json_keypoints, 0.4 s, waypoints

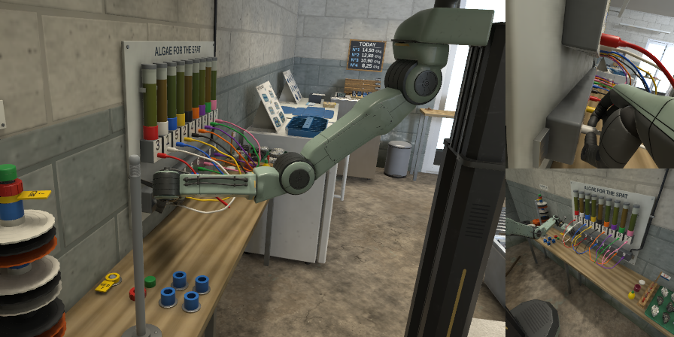R 769 93 876, 43 -33 -84, -13 -94 31, 0, tips 20 41 128, 25 67 130, 8 54 76, -14 52 67. Camera 253 1183 1400, 20 -93 -31, -97 -23 5
{"arm": {"points": [717.6, 132.7, 976.6, 769.9, 102.2, 872.6, 767.3, 83.3, 878.7], "thumb": [19.7, 41.4, 127.8], "index": [24.8, 67.1, 130.2], "middle": [8.1, 53.9, 75.7], "ring": [-13.5, 52.0, 67.4]}}

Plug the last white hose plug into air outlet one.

{"arm": {"points": [715.5, 132.3, 976.7, 767.4, 101.7, 872.5, 764.9, 82.9, 878.6], "thumb": [25.6, 66.1, 113.2], "index": [30.6, 43.1, 114.5], "middle": [8.1, 53.9, 75.6], "ring": [-13.5, 51.8, 67.7]}}
